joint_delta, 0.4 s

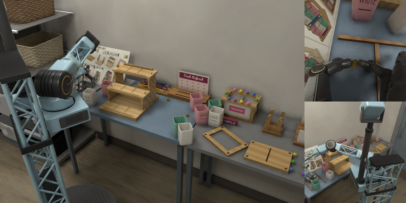R joints -47 84 49 61 -69 97 -111, 418 631 9, 20 -59 -78, -88 -46 12, 14, tips 0 -21 157, 30 122 160, 0 16 160, -30 122 160. Torso joints 599. Base. Camera -138 -1249 1020, 43 74 -52, 85 -52 -3

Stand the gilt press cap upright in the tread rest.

R501496500504503502501486t500502499i500491507m500495498r500491507 B500500500
